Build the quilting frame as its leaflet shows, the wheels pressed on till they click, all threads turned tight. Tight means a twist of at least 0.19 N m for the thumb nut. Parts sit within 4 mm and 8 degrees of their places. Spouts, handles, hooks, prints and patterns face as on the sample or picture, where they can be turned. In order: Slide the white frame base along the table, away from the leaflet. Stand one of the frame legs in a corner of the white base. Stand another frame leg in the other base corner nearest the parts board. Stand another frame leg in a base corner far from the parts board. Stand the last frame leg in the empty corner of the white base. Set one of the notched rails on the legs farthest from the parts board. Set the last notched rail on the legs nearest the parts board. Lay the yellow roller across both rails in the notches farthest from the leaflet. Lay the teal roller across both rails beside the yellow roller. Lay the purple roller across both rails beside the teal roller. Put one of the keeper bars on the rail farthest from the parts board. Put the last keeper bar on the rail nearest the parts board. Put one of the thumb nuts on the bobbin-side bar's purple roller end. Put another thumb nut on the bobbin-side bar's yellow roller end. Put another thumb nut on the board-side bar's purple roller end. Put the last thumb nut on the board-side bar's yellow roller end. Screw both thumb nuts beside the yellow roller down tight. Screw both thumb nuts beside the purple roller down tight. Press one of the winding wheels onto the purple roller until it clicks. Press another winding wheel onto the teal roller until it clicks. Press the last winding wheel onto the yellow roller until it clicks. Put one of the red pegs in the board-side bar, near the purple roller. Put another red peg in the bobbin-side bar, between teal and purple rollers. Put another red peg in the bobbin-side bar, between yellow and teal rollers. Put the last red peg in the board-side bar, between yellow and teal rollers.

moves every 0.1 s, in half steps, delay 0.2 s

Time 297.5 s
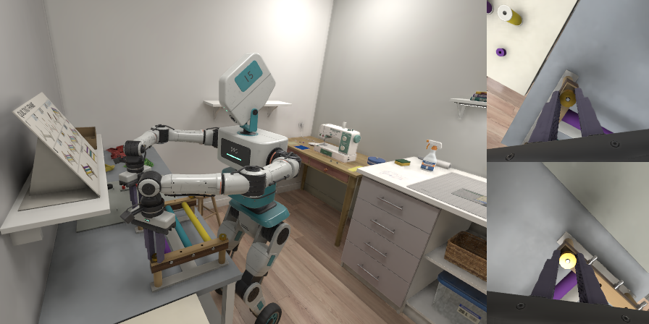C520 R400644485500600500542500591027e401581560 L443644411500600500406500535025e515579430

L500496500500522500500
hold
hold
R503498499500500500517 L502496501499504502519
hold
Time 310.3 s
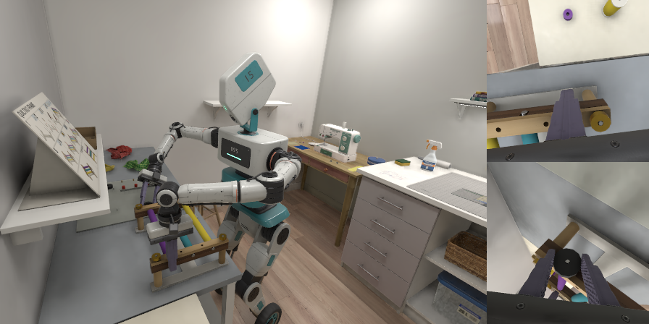C520 R404651496509557418575551543046e408590622 L456652410502600497415500448000e529580423

R513502485 L488500518
R508502491 L493500510
R504502498 L498500503
R501502503 L502500497
R497502508 L509500487
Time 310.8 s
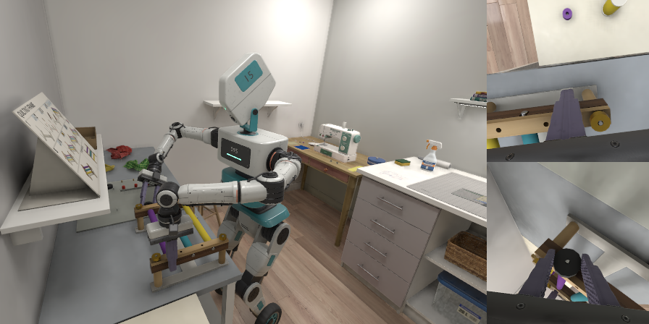C520 R404651496510557418574551544046e408590622 L456652410501600499414500449000e529581423

R494502508 L511500481
R497502505 L506500487
L502500497
hold
hold
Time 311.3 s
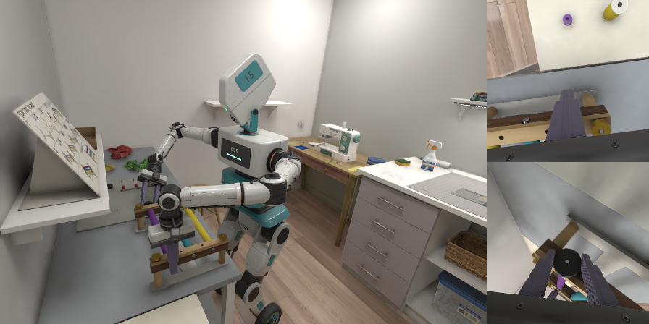C520 R404651497510556418575550543045e409591623 L457652407500600500414500449000e531581422

R500502500 L500500500
R502502497
hold
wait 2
R501502498500500500520
hold
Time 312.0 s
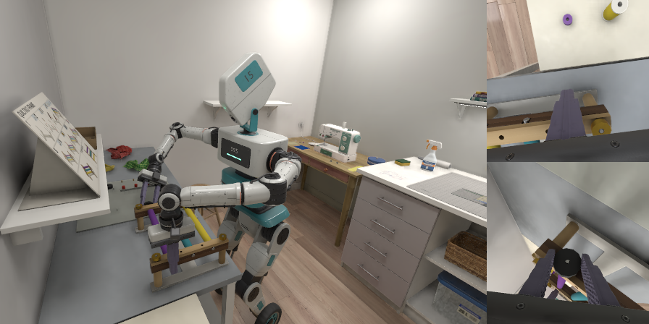C520 R404651497510556418575551543045e409590623 L457652408500600500414500449000e531581422

hold
R500502500
hold
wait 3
R493492522502498501500 L523498501
R483486547502496504500 L549496506499500502500
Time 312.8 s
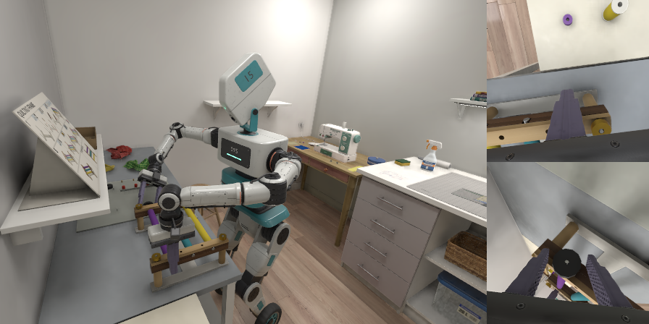C520 R404651497510556418575551543065e409591623 L457652408500600500414500449000e531581422

R482482563507488512500 L565492522
R483482568512480518500 L565492539e567484487
R480484569515478520500 L550500541501500498500
R483486568517476521500 L531508533504500498500
R487488566517476521500 L514510519
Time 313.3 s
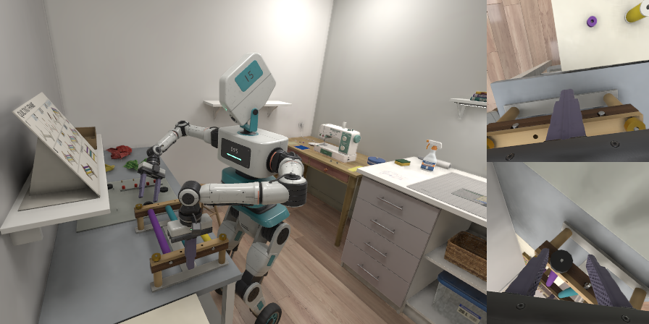C520 R400647511513563423564554554065e415589631 L471651413499600499414499449000e545579418

R488490564515476520500
R489492563517476518500
R492492562517476518500
R495492562517474518500
R496496563519474518500
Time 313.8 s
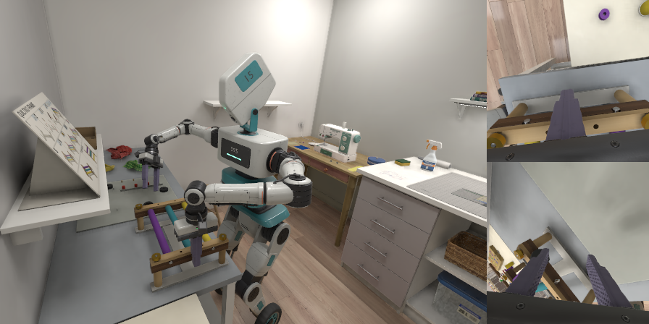C520 R397644529515576437538554575065e420588638 L474652417500600500414500449000e549579418

R496498563519476518500
R496500563518476517500
R498504564519474515500
R499506562520474516500
R501510563522474515500
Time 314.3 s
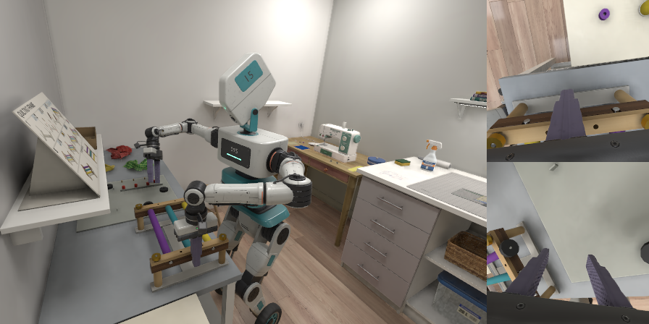C520 R396643547514588455510544589065e424587641 L474652417500600500414500449000e549579418

R501514563520476513500e512506511
R504520563520476513500e514508512
R505524561522476515500e514506512 Le498502499
R503530560523476513500
R502538557521476512500
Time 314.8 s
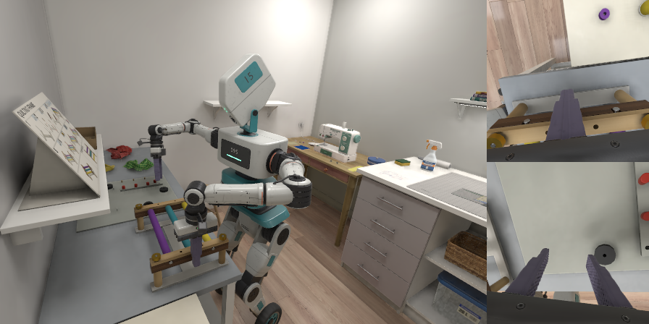C520 R396647564510596475483526595065e428588644 L474652417500600500414500449000e549580418

R504546551521476512500
R502546540519478511500
R502540530516484508500
R499532519513490506500
R501518510508494503500
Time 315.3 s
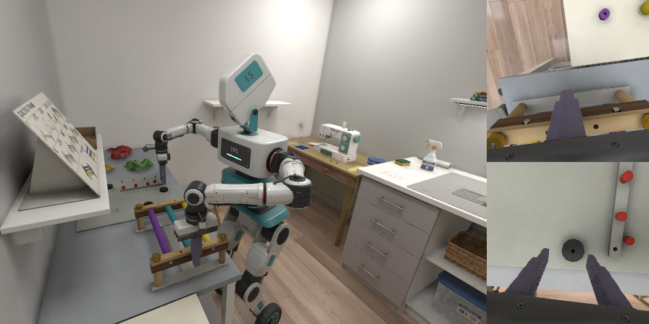C520 R397658578502600496460505592065e431588647 L474652417500600500414500449000e549580418

hold
hold
R499516497
R498534496497500501500
R497538498 L500500500
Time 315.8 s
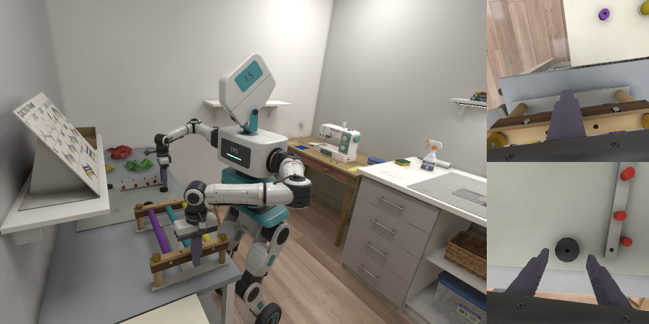C520 R397662580500600500457500590065e431588646 L474652417500600500414500449000e549580418

R498532499
R501526498
R500520500
hold
R500502500
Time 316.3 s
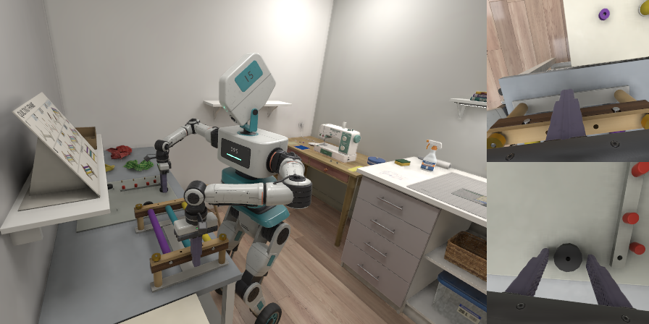C520 R397671579500600500456500590065e429588645 L474652417500600500414500449000e549580418

hold
hold
R500500500500500500471
hold
hold
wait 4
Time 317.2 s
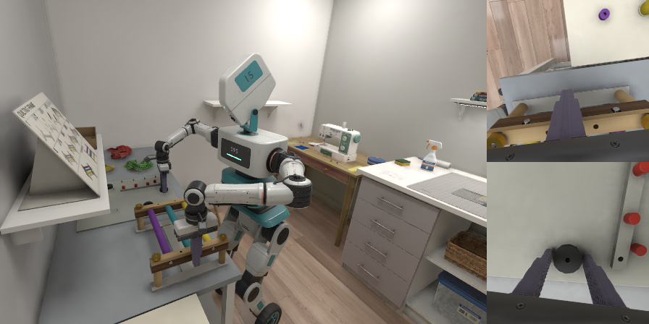C520 R397671579500600499457501590047e429587645 L474652417500600500414500449000e549580418

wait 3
R499478497496498499500
R499456490489496498500
R500450471479494495500
R500456454471492493500e516508508
R504466445467490492500e511510505
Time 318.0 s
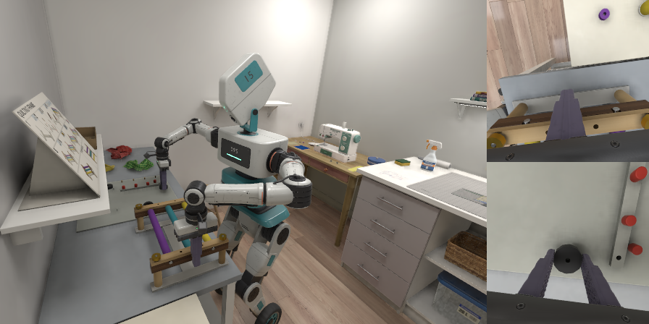C520 R397665577501600493455506589046e431587647 L474652417500600500414500449000e549580418

R507472440466488494500e509506504
R511478440466488494500e508502506
R514482444466488494500e506506502
R512486446466488494500
R514486447466486494500
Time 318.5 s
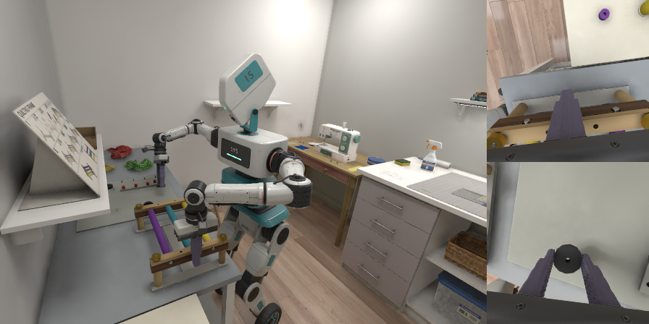C520 R399657562510593464447536577046e434589648 L474652417500600500414500449000e549579418

R515488450466486496500
R516488451468486498500
R515490452468486498500
R514490454467486499500
R516490455466486501500
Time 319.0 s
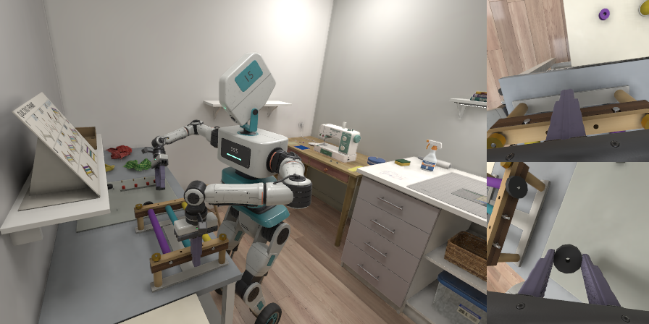C520 R403653547520576439440559554046e434590649 L474652417500600500414500449000e549579418

R516492458466486501500
R516492458466484501500
R516492458467484502500
R518492459468486505500
R517492461467486506500
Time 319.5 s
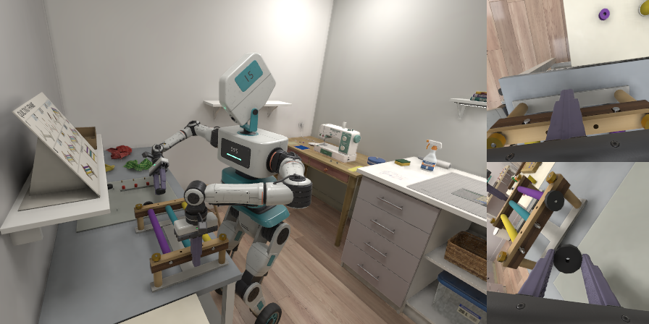C520 R407651535530553421435572524046e430591646 L474652417500600500414500449000e549579418

R516492462467486506500
R517492461467486506500
R519494462468486508500
R517496463467486509500
R519496462467488509500e460512452 Le501500498
